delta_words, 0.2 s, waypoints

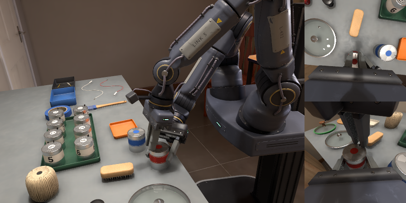R 0 448 597, -42 42 -80, -88 1 47, 59. L -23 400 591, -24 97 -9, -34 0 94, 14. Camera 1282, -2 41 91, 100 5 0

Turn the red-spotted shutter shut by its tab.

R right 0 open 18 L up 4
